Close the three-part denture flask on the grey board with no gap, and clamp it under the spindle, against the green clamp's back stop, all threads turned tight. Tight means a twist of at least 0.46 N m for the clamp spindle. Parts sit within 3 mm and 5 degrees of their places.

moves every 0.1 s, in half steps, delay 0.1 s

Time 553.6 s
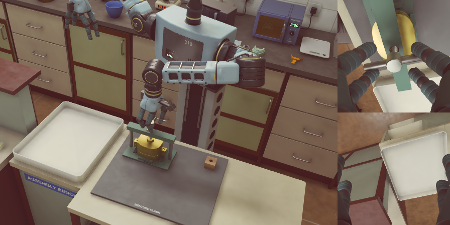C539 R426665571500600500579500439112t519434631i519566631m481566631r481434631e446625644 L499715495500600501439501421040t519528632i519472631m481473631r481528631e573647484

L502500502500554500500
L502500502498552502500
L502498502498542502500m500497500
L502498502500532500500
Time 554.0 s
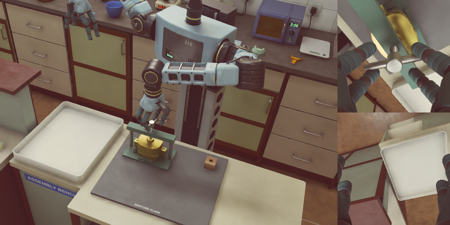C539 R426665571500600500579500439112t519434631i519566631m481566631r481434631e446625644 L499715495501600501418501443040t519528631i519472631m481473631r481528631e573649483

L502498502500524500500m500496500
L502500502500494500500t499501501
hold
Lm500496501
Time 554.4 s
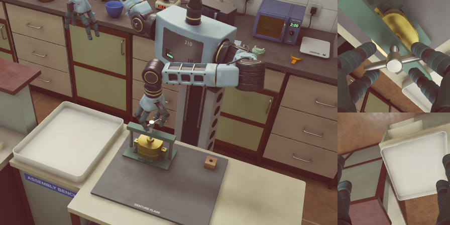C539 R426665571500600500579500439112t519434631i519566631m481566631r481434631e446625644 L499715495501600501412501453039t519528631i519472631m481473631r481528631e574650483

Lm500496501
hold
L502498502500496500500t499511500i500491500m500487500r500510500
L502494502500482500500t499526499i500479500m500472499r500521500
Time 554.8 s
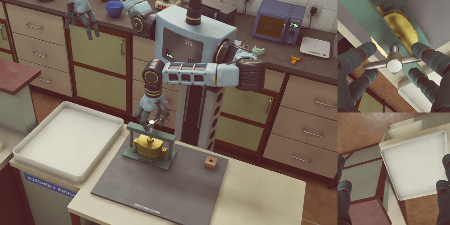C539 R426665571500600500579500439112t519434631i519566631m481566631r481434631e446625644 L499715495500600500414501448041t518529631i519472631m481471631r481528631e574650483

L502482502500472500500t499542496i500468500m500457495r500532500
L500464502500472500500t499545492i500470500m500453490r500531499
L505444505500478500500t501521496i500479499m500480497r500521499
L517430511500484500500t501501501m500499501
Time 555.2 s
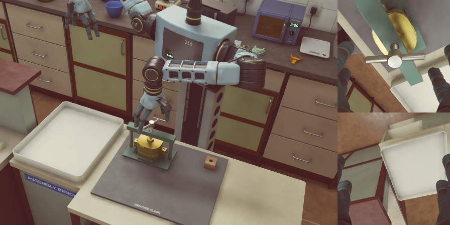C539 R426665571500600500579500439112t519434631i519566631m481566631r481434631e446625644 L499711495501600501423501436112t517573627i519441632m481428627r481559632e574648483

L531424522t501491504
L548422533m500507504
L555426539500498500500t500496502m500504502e546470515
L557432537
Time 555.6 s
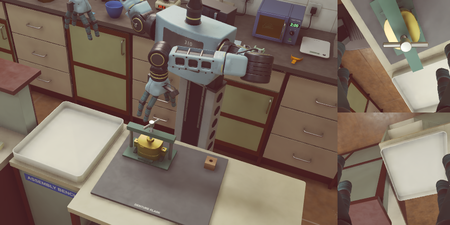C539 R426665571500600500579500439112t519434631i519566631m481566631r481434631e446625644 L504698499500600500426500432112t518567630i519434631m481432630r481566631e578644485

L547446531500500500500
L529468520
hold
hold
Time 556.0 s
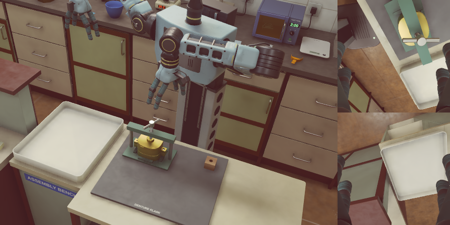C539 R427664571500600500579500439112t519434631i519566631m481566631r481434631e445625644 L511690503499600500427500432112t518566631i519434631m481434631r481566631e586640487

hold
L502498502
hold
hold
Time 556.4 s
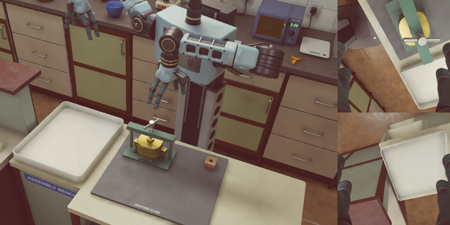C539 R426665571500600500579500439112t519434631i519566631m481566631r481434631e446625644 L511690503500600500427500432112t518566631i519434631m481434631r481566631e586640487

hold
hold
hold
hold
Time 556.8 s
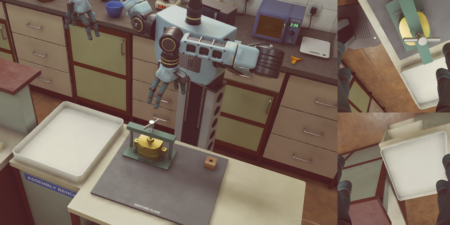C539 R426665571500600500579500439112t519434631i519566631m481566631r481434631e446625644 L511690503500600500427500432112t518566631i519434631m481434631r481566631e586640487

hold
hold
hold
hold
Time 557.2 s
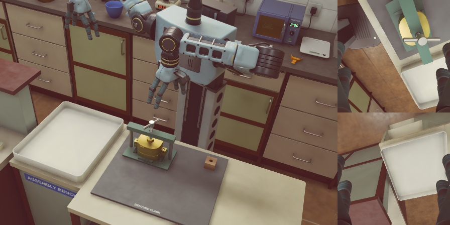C539 R426665571500600500579500439112t519434631i519566631m481566631r481434631e446625644 L511690504500600500427500432112t518566631i519434631m481434631r481566631e586640487

done
